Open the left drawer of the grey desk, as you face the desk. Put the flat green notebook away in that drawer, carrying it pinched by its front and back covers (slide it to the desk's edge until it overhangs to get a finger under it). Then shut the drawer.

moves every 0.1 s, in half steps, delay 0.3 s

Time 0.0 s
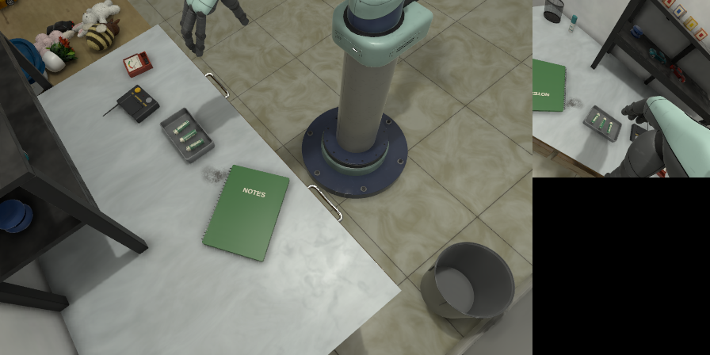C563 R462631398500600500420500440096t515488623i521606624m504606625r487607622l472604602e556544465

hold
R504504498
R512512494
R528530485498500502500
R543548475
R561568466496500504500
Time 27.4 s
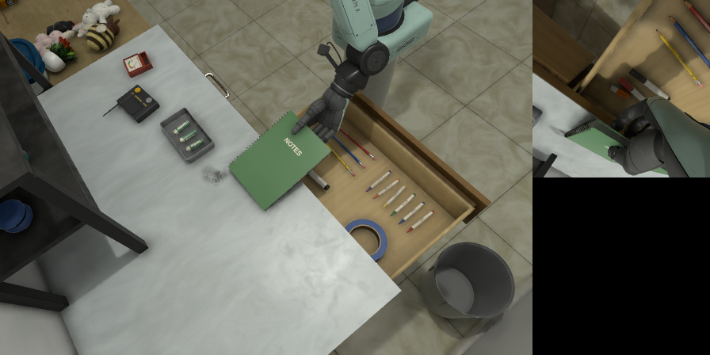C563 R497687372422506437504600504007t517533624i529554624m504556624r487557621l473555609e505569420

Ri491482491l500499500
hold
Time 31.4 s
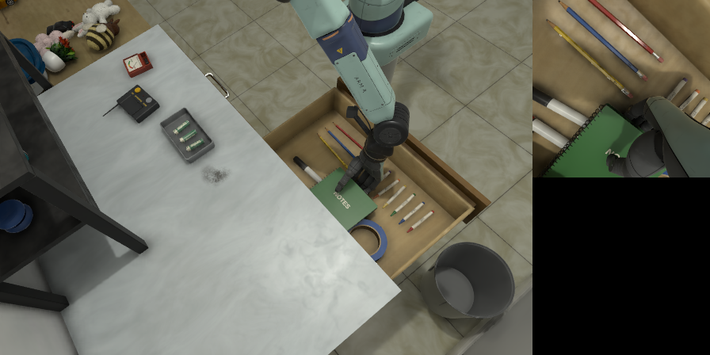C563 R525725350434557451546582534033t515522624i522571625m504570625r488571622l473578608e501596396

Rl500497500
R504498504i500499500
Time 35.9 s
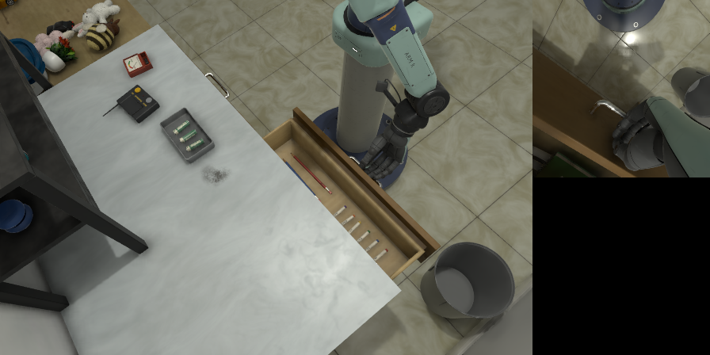C563 R534714357426538445531592523000t516545621i521559626m504558625r488559621l472561609e519587392

R428496444t498469504
R441498456t497469504
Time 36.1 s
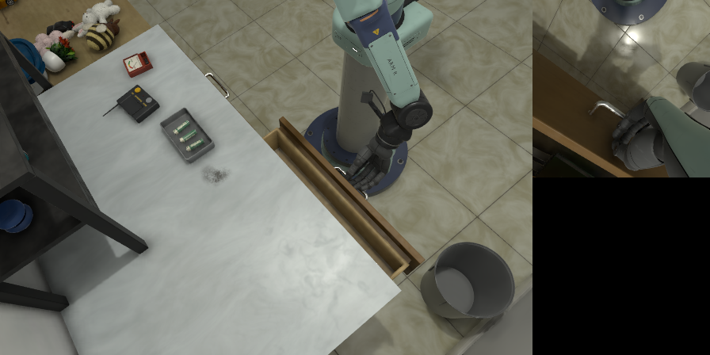C563 R527714352426538445531592523000t516544622i521558626m504558625r488559621l472561609e514587394

R457496467t498470503
R467496477
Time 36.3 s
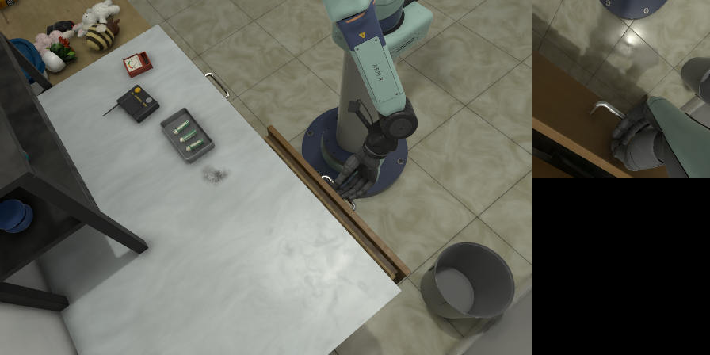C563 R517714344426538445531592523002t516541623i521558626m504558625r488559621l472561609e512587395

R477496483t498474502
hold
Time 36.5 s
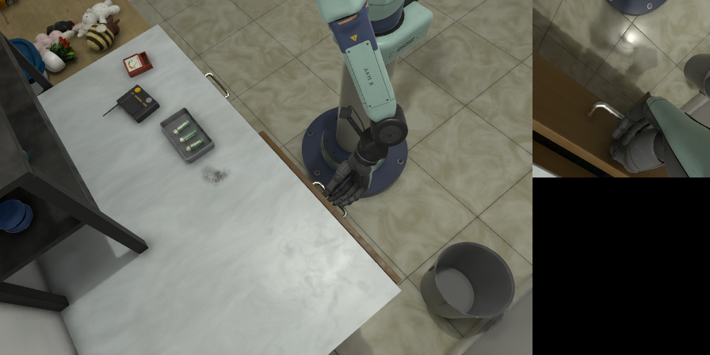C563 R514714342426538445531592523006t516538624i521558626m504558625r488559621l472561609e510587396

hold
R490492492t498467501i500507500m500507500r500507500l500507500
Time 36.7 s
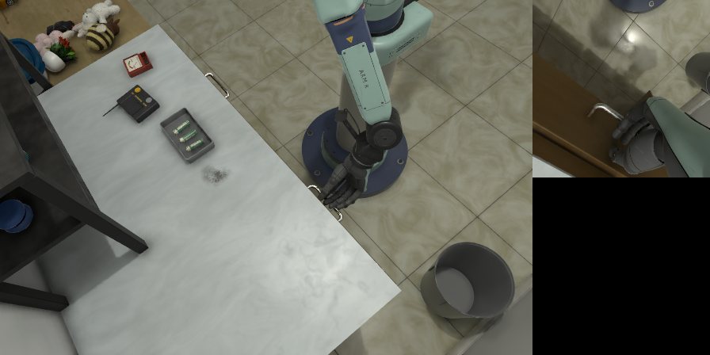C563 R511714340426538445531592523009t515534625i521558626m504558625r488559621l472561609e510587396

R500486500t498453497i500519500m500517500r500517500l500517500
R521472515t499440493i500528500m500530500r500523501l499527500
R539462531t500434485i500534500m500538500r500530501l499527497
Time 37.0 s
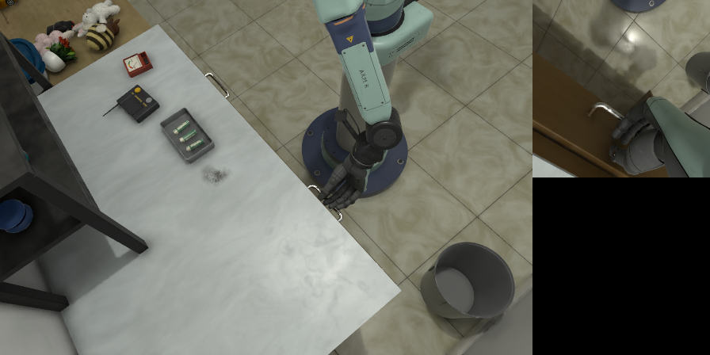C563 R511714340426538444530592523009t516535624i521558626m504558625r488559621l472561609e510587396

R562456546t502469490i500527499m500527501r500525501l500522494e523460519
R574454556t501504502m500518499r500519499l501514493
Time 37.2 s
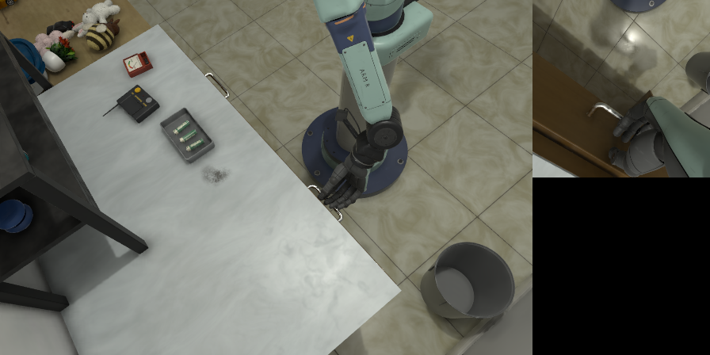C563 R512713340426538444530593523023t515528625i521566626m504565625r488566621l472568610e510587397

R572452556t499512505i500507498m500507499r500512499
R566456552t499513506r500507499l500506497
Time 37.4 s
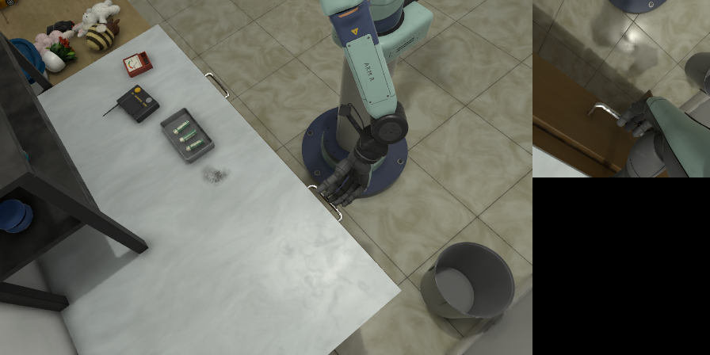C563 R514710342426537444530593522095t514479619i521589627m504589626r488584623l471589609e512584398

R549468538
R535478527
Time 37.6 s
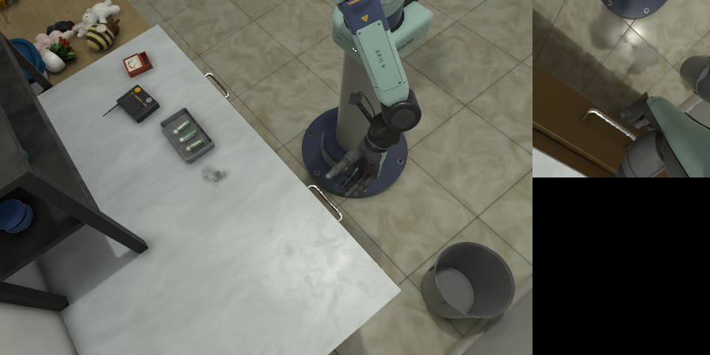C563 R519707346426537444530593522096t516473617i521602625m504601626r488597623l472597606e514580400

hold
R508496506
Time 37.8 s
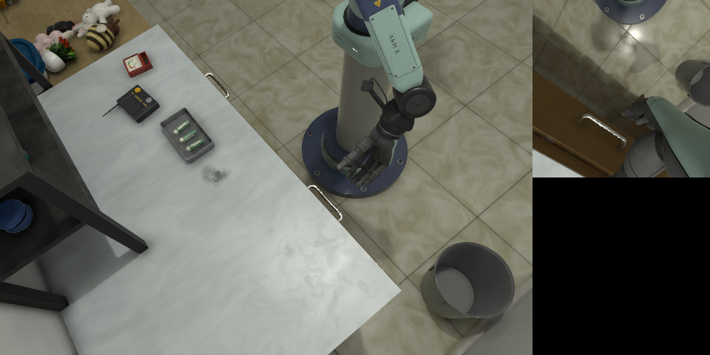C563 R526702351426537444530593522096t515483621i521604625m504606625r488605622l473600604e518576402

hold
hold
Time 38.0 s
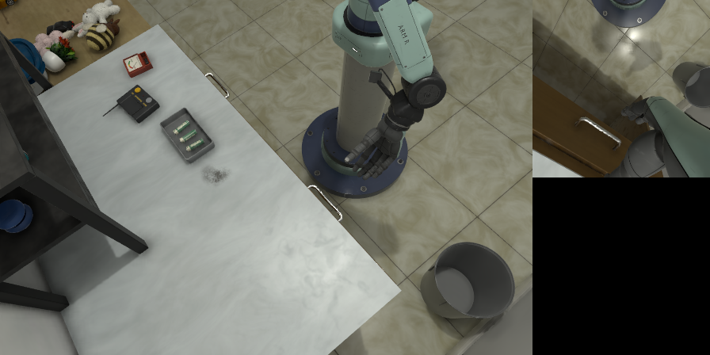C563 R530699354426537444530593522096t515487623i521605625m504606625r488606622l472603603e520574403

hold
hold
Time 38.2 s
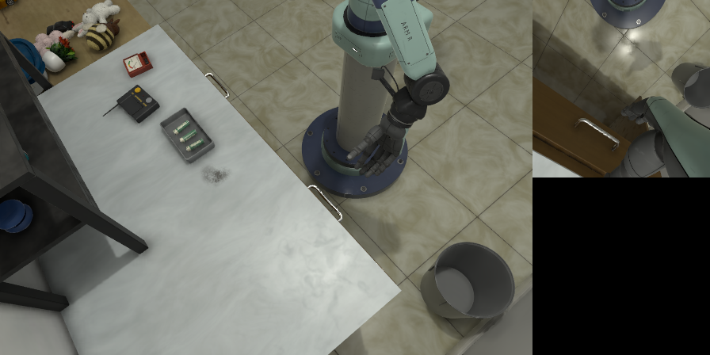C563 R531699355426537444530593523096t515487623i521605625m504606625r488606622l472604603e520573403

hold
hold
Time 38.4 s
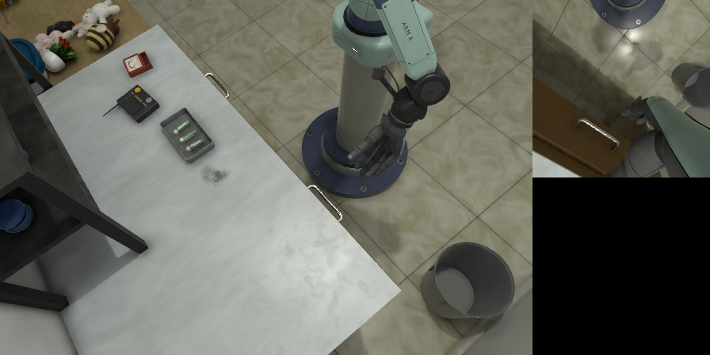C563 R532699355426537444530593523096t515487623i521605625m504606625r488606622l472604603e520573403

hold
hold
